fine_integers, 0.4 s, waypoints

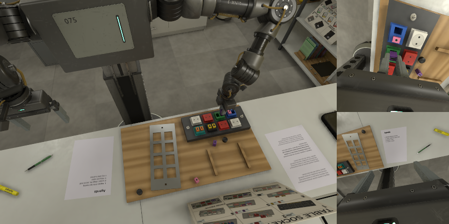R 367 -202 428, 0 0 -100, 0 -100 0, 110. L 254 478 94, 0 0 -100, 100 0 0, 19. Base. Camera 745 130 935, -54 7 -84, 20 98 -4
36664,-20193,42843,-31413,-4,6,11000,25365,47801,9394,22191,22226,67,1877,0,0,0

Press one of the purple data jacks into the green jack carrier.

36680,-20189,42840,-31412,-5,6,11000,25276,47784,7661,22204,22217,61,892,3,6,4
